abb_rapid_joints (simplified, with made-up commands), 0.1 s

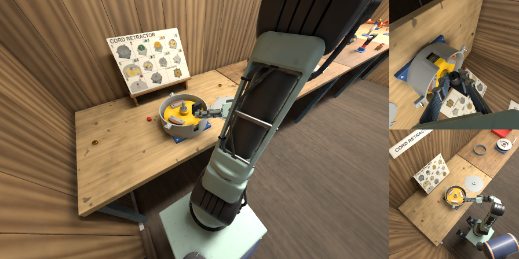R joints 62 17 -8 134 65 77 78, 351 -167 1029, 73 53 -44, -11 72 68, 29. Torso joints 329. Base. Camera -15 95 1461, 54 -34 -77, -52 -85 0
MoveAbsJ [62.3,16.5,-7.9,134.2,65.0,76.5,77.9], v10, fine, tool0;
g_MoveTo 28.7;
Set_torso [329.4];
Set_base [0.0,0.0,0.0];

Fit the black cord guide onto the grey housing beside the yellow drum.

MoveAbsJ [63.6,19.7,-9.5,136.2,62.8,79.5,84.2], v200, fine, tool0;
g_MoveTo 15.8;
